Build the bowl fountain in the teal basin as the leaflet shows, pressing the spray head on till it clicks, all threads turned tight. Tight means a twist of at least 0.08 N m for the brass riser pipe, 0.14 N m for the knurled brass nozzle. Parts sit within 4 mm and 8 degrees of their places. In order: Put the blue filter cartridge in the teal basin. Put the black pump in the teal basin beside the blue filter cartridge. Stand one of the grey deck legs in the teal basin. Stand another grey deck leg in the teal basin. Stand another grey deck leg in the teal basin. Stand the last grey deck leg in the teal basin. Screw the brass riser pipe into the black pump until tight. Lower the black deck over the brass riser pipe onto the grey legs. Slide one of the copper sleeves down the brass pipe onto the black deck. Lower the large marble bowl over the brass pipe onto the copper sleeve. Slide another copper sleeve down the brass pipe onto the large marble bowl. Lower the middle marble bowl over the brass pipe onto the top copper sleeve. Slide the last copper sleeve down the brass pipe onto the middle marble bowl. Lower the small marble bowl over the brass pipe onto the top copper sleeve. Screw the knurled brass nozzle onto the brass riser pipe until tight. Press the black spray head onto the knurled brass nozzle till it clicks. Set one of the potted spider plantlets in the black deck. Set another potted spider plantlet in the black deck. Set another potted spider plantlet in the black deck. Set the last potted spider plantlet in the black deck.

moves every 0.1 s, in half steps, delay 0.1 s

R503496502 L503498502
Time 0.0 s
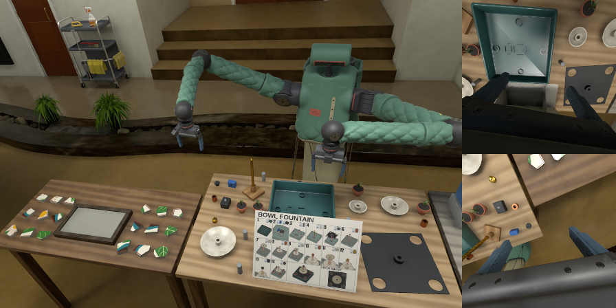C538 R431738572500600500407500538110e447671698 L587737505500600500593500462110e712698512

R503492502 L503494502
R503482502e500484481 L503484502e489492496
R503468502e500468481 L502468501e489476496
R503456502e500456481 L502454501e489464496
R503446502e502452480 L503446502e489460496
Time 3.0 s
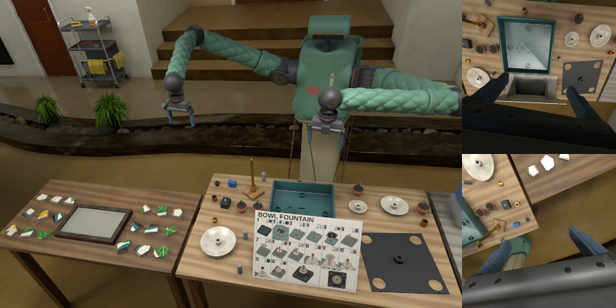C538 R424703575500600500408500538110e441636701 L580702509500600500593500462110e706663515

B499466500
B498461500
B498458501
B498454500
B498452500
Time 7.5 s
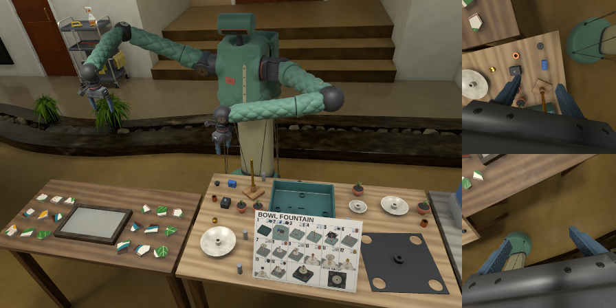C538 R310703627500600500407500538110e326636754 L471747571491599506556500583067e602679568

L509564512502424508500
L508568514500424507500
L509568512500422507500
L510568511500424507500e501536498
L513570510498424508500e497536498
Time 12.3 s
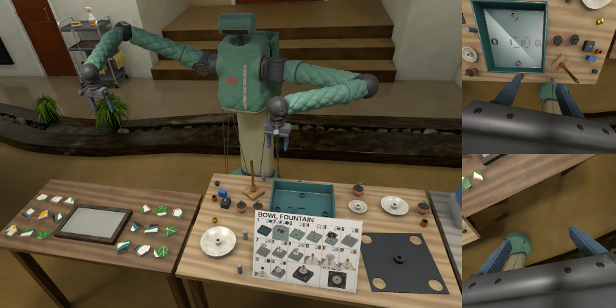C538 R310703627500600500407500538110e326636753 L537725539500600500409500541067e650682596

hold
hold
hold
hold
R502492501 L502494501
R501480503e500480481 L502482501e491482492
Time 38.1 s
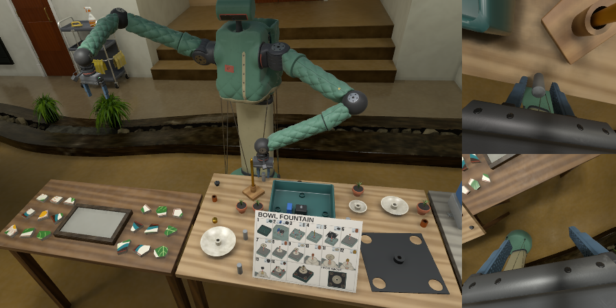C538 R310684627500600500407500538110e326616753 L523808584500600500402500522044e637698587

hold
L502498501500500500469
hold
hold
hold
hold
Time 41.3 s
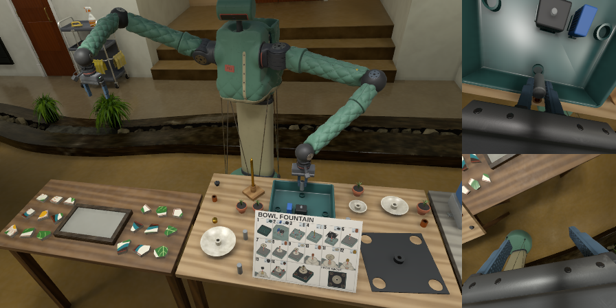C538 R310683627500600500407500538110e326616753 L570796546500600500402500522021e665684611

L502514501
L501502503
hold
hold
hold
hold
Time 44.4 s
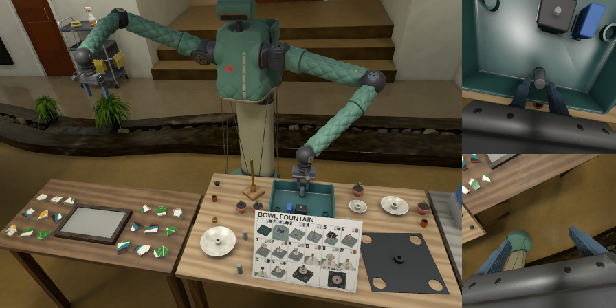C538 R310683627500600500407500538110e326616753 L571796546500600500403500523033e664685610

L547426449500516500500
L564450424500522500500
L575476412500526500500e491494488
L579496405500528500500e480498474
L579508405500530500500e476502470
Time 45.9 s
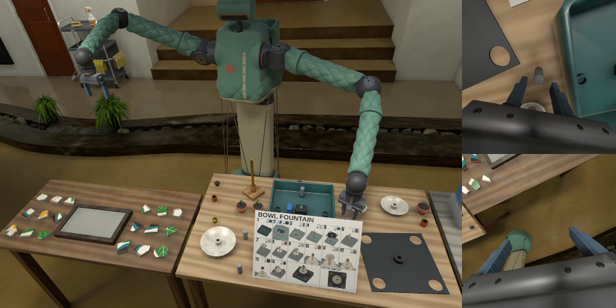C538 R310683627500600500407500538110e326616754 L615798493499600501426499567044e655687600

hold
hold
hold
hold
L498496503
hold
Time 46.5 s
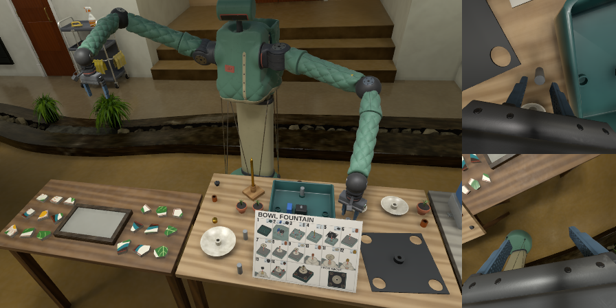C538 R310683627500600500407500538110e326616754 L615798492499600500426500567044e655687600

hold
hold
L499512502
L496528502498502499500
L496540502
L499538502
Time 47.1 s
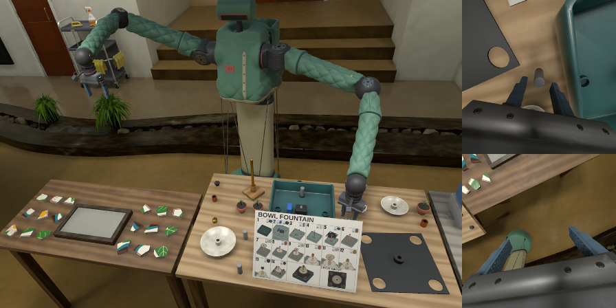C538 R310683627500600500407500538110e326616754 L614801493500600500427500568044e654688599

L501530503
L501518503
L500508504
hold
hold
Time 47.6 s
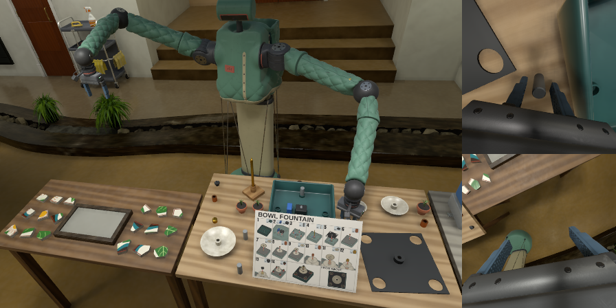C538 R310683627500600500407500538110e326617754 L614809493500600500427500568044e652691598

L499494502500500500470
hold
hold
hold
hold
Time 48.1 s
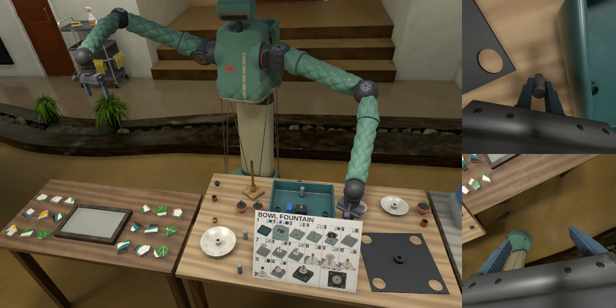C538 R310683627500600500407500538110e326616754 L614808493500600500427500568021e652691598

L501496503
hold
L501496503500500500490
L499496502
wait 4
L499478502e491492492
L499454502500502500500
L497422505500510500500
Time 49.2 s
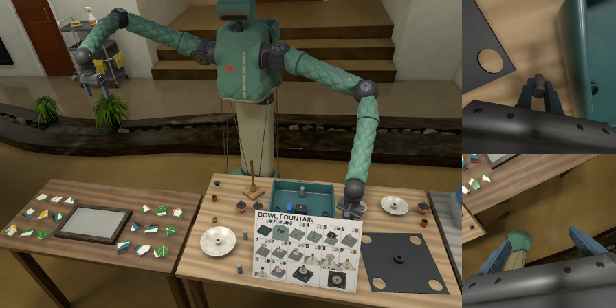C538 R310683627500600500407500538110e326616754 L614807493500600500427500568021e652690598

L491400511500522500500
L483384518500532500500
L470386527500540500500
L456402539500544500500
L444432548503544499500e508478507
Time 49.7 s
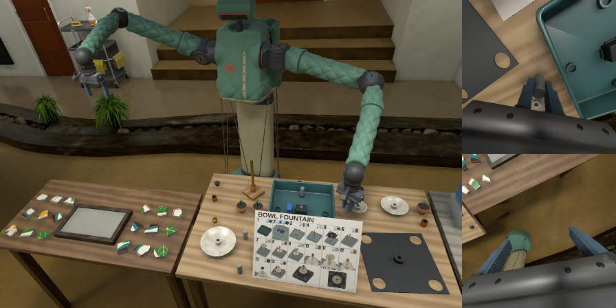C538 R310683627500600500407500538110e326616754 L611783496500600499443501582021e660682605

L436478553503542499500
L436522553502540501500
L448564546500540500500
L462586533500538500500
L478588522500530500500
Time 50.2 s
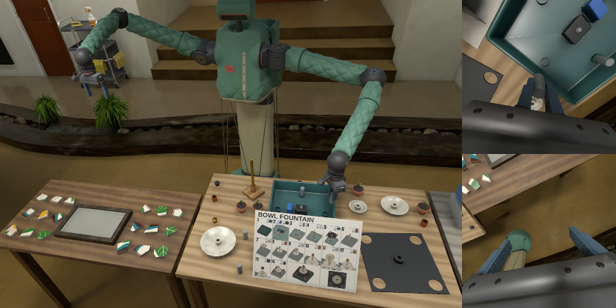C538 R310683627500600500407500538110e326616753 L596781508500600500478500598021e662681607

L490570513499520502500
L495548509499514502500
L499528506500508500500
L501510503
hold
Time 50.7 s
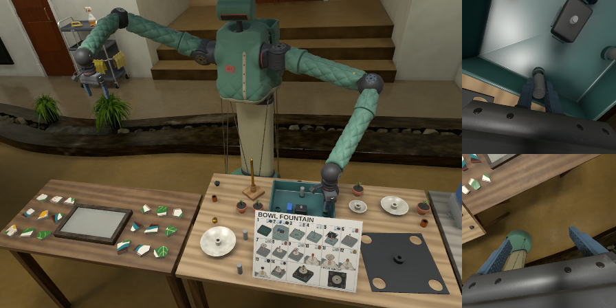C538 R310683627500600500407500538110e326616754 L593798511500600500496500600021e659686604

hold
L499496502
L499498502
L500506500e484500484
L502516501
L500520500
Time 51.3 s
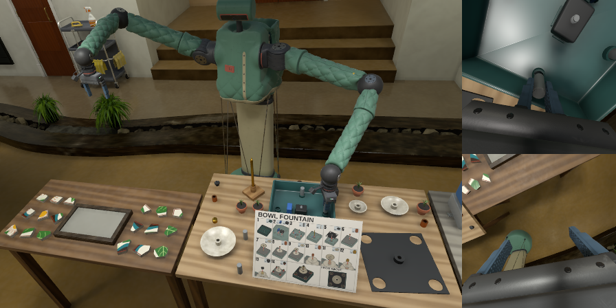C538 R310683627500600500407500538110e326616754 L593800511500600500496500600021e658686603

L499520502
L499514502
L501510503
L501504503
L501500503
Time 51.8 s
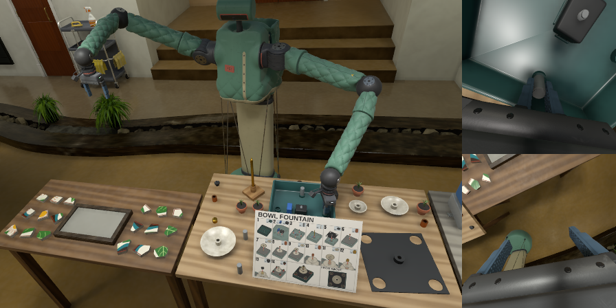C538 R310683627500600500407500538110e326616754 L593805511500600500496500600021e656687602

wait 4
L502498501
hold
hold
hold
L501498503500500500512
hold
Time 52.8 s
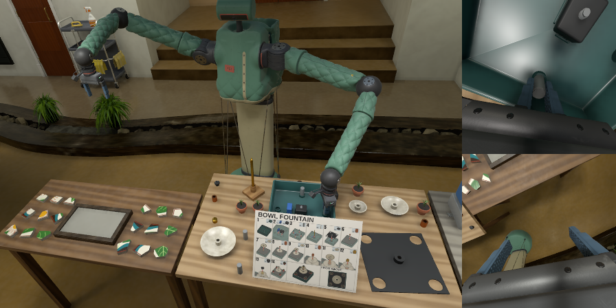C538 R310683627500600500407500538110e326616754 L593805511500600500496500600021e656687602

hold
hold
hold
hold
L501476503
L501452503
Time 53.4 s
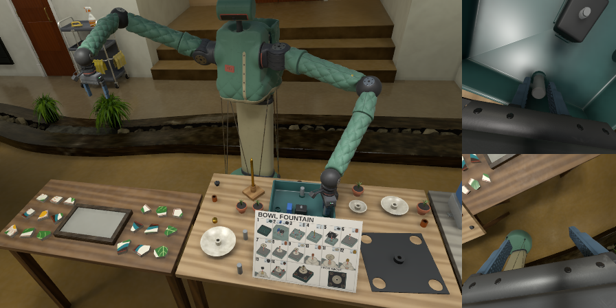C538 R310683627500600500407500538110e326616754 L593805511500600500496500600033e656688602

L494428506
L482416515500500500511
L456418527
L424426539e489482487
L394440537e471482467
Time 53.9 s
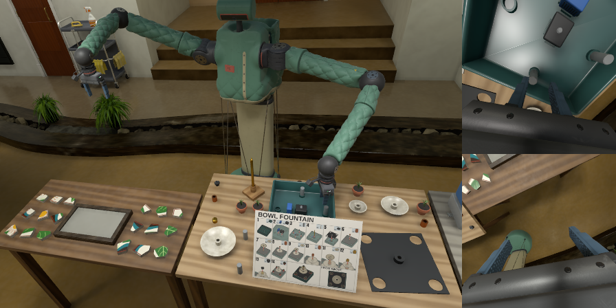C538 R310683627500600500407500538110e326616754 L587787514500600500496500600044e660683606

L382458530
L371474522
L367482510
L370494500
L371500491e404510423
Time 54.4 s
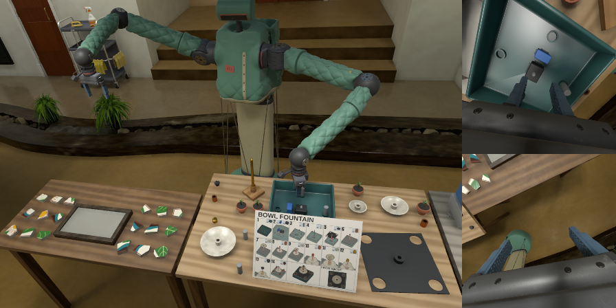C538 R310684627500600500407500538110e326616753 L555779520500600500496500600044e651681596

L374508481e393508421
L373514471
L378520463
L381520453
L386528445
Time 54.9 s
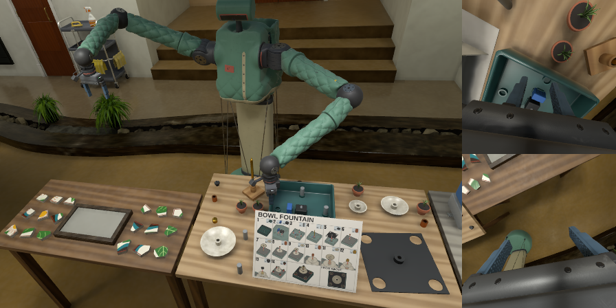C538 R310684627500600500407500538110e326616754 L522783512500600501496499600044e626684578

L396532436
L408538427e362536454
L424538420
L444536423
L466530436
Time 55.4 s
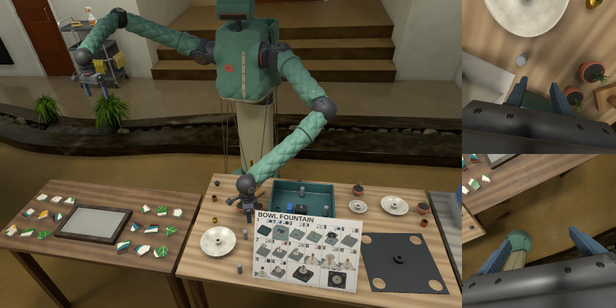C538 R310684627500600500407500538110e326616754 L496793494500600501496499600044e594691566

L483520450
L494510471
L501502487
hold
hold
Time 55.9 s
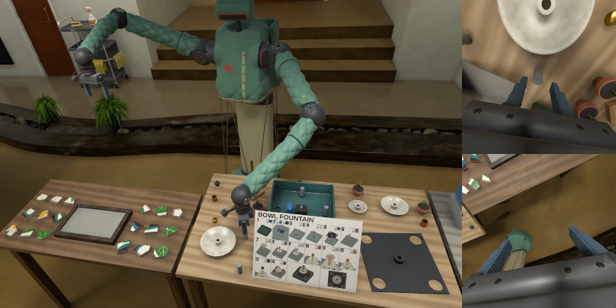C538 R310684627500600500407500538110e326616754 L492797484500600501496499600044e582696564

hold
hold
hold
L504498500
hold
hold
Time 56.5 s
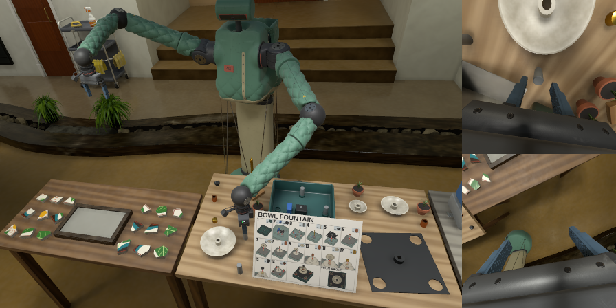C538 R310684627500600500407500538110e326616754 L492797484500600500496500600044e582696564

hold
L504514500
L503530502
L503542502
L503540502
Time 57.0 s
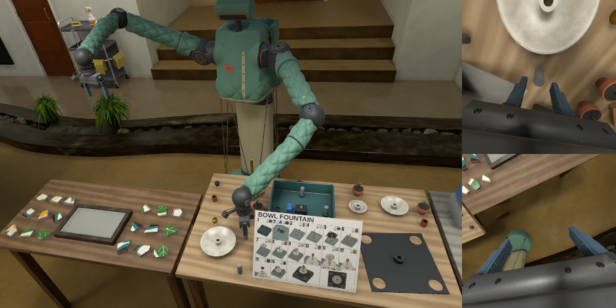C538 R310684627500600500407500538110e326616754 L492801484500600500496500600044e581698564

L503532502
L501520503
L503510502
L503502502
hold
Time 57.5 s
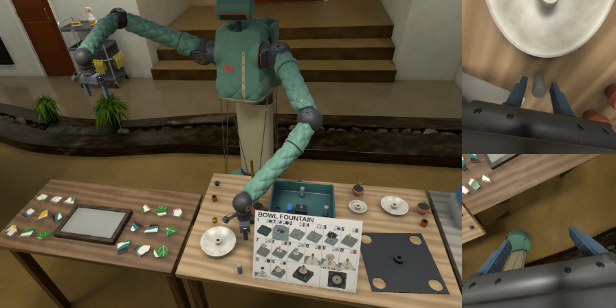C538 R310684627500600500407500538110e326616754 L492808484500600500496500600044e579702564

L502496501498500499470
hold
L502498501500500500500
L503498502
hold
